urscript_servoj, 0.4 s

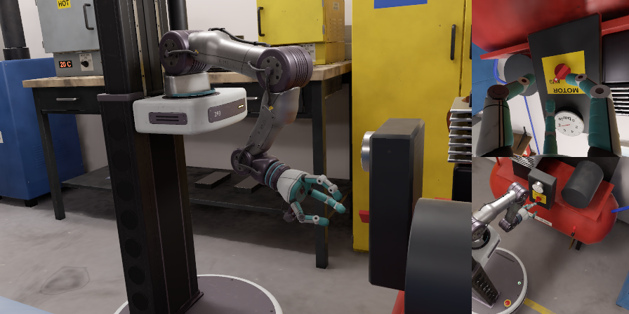R joints 15 92 125 -109 -51, 446 -105 672, 91 -25 -32, 40 69 60, 49, tips 0 -31 123, 27 16 123, -27 16 123. Torso joints 535. Camera 687 -909 998, -48 84 -25, 88 47 -7
servoj([0.2671, 1.6093, 2.1776, -1.8945, -0.8829])
rq_move(150)
set_thumb([0.000, -0.031, 0.123])
set_index([0.027, 0.016, 0.123])
set_middle([-0.027, 0.016, 0.123])
set_torso([0.535])

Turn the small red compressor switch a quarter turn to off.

servoj([0.2460, 1.6417, 2.1357, -1.9187, -0.8320])
rq_move(148)
set_thumb([0.000, -0.031, 0.124])
set_index([0.028, 0.016, 0.123])
set_middle([-0.028, 0.015, 0.123])
